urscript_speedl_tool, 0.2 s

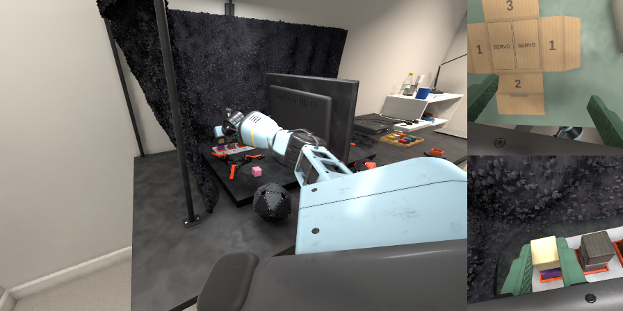R -65 335 841, -34 60 72, 90 0 43, 29. L -265 245 -227, -9 98 -19, -17 17 97, 110. Base. Head -69 27. Camera 1191, 0 46 89, 100 0 0

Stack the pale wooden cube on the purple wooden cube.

speedl(in_tool([-0.029, 0.001, 0.020, 0.00, 0.00, 0.00]), a=5) # right
rq_move(206) # right
speedl(in_tool([0.000, 0.000, 0.000, 0.00, 0.00, 0.00]), a=5) # left
rq_move(0) # left
set_base([0.000, 0.000, 0.00])
set_head([0.00, 0.00])
